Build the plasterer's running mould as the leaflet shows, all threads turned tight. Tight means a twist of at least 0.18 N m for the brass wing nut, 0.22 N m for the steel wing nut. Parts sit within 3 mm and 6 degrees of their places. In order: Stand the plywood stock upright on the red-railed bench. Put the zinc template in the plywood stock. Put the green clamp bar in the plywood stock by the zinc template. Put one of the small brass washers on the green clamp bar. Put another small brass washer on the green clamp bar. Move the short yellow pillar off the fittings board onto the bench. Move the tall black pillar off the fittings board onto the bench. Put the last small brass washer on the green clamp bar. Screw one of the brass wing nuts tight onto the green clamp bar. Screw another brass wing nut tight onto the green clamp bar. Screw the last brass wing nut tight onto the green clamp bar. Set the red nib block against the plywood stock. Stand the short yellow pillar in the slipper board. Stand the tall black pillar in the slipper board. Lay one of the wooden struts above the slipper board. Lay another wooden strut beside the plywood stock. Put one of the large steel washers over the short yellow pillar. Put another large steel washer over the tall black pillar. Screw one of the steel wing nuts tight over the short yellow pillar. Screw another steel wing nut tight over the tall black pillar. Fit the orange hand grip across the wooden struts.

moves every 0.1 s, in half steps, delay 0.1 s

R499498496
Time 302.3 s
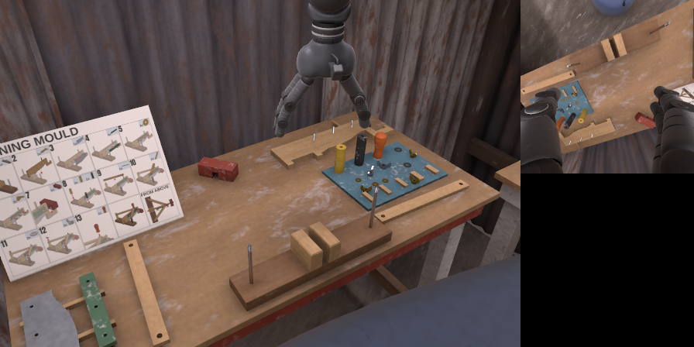C536 R530618450500600500400500492152t500408677i515590678m485590678e619501394

hold
R497498499e498502505
R497498499e496498508
Re498496511
Re498494511
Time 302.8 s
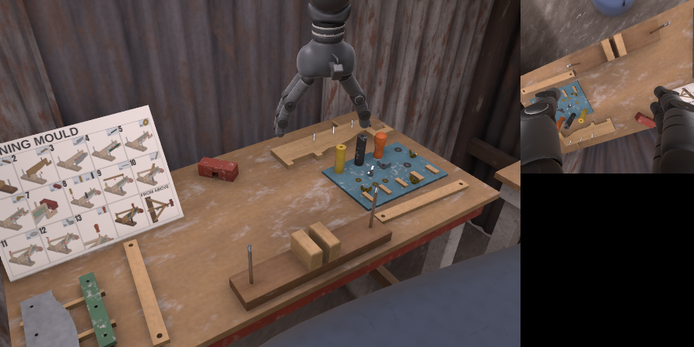C536 R530618450500600500400500492152t500408677i515590678m485590678e619499395

Re498492513
Re498490513
Re498488513
Re496488514
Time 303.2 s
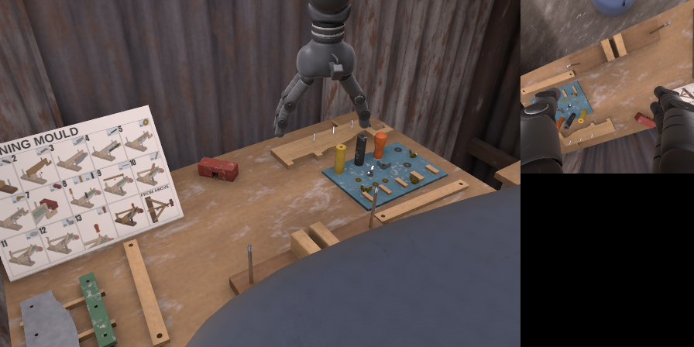C536 R530618450500600500400500492152t500408677i515590678m485590678e619496397

Re496488514
Re496490514
Re498490513
R497496497e498490511
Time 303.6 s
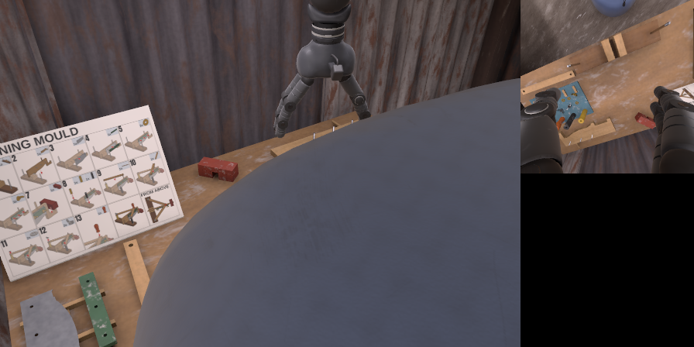C536 R530618450500600500400500492152t500408677i515590678m485590678e619492400

Re497494510
Re498498507
hold
hold
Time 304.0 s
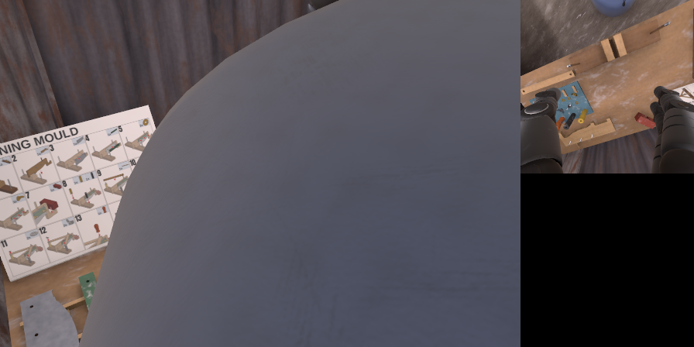C536 R530618450500600500400500492152t500408677i515590678m485590678e618491401

hold
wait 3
R501496497
R507496502500498500500
R513496506500494500500
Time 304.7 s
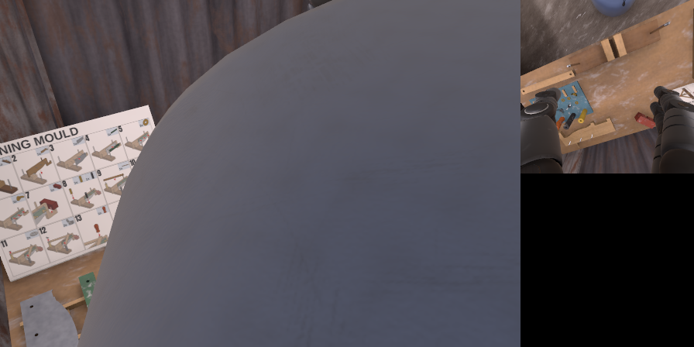C536 R530618450500600500400500492152t500408677i515590678m485590678e619490401

R518494509502492499500
R525494512503490501500e524510502
R535494515501488502500e532514502
R542496517500486500500e532514500
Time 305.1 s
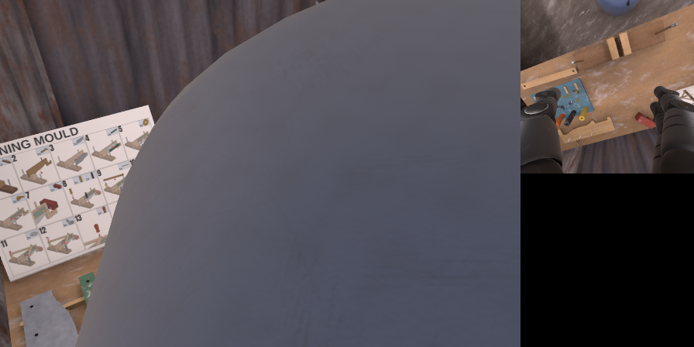C536 R536617454499600500401499484152t500408677i515590678m485590678e624491400

R549498519502482499500e537516498
R554496522503480501500e543516496
R561496523503480501500e549518494
R565496522502478499500e548518492
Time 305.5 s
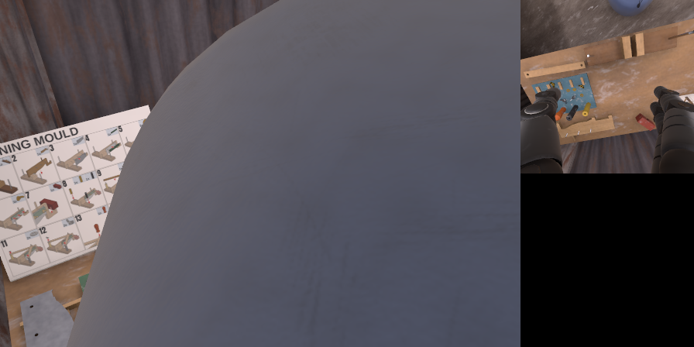C536 R548617459498600501405499470152t500408677i515590678m485590678e634493398

R574498523502476499500e552520491
R580498523502474499500e557522489
R584498522502472499500e559522486
R588500521504472499500e560522484
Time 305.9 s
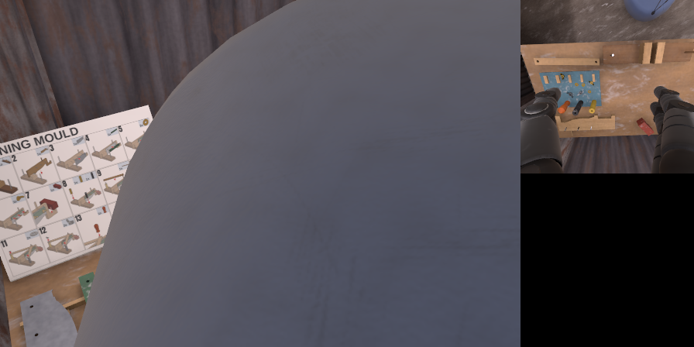C536 R566618464498600502412499452152t500408677i515590678m485590678e647497395

R593502519504472499500e563522480
R596502515502470499500e562524478
R601504512501470497500e564526476
R604506508501470497500e563526474
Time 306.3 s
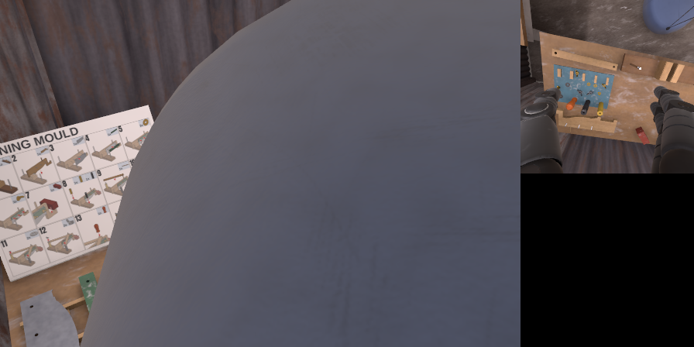C536 R588619468498600503425500433152t500408677i515590678m485590678e662501390

R603506505501468497500e562526472
R604508500501468497500e562528470
R602510496501470497500e561528468
R606510493501470497500e558526467
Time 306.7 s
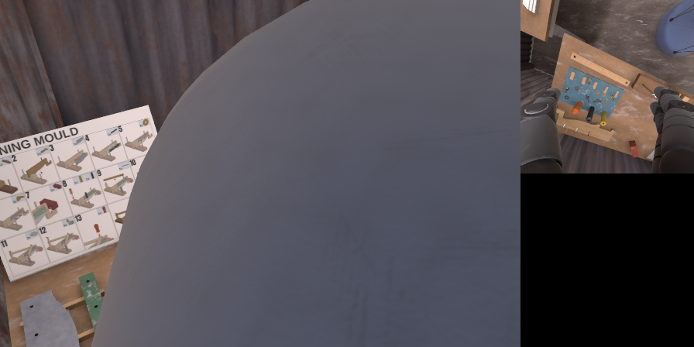C536 R608621469498600503441501419152t500408677i515590678m485590678e676506382

R600510491501470497500e555530468
R599512487501470496500e552528467
R594512484499472496500e548526467
R589510482499474498500e544524468
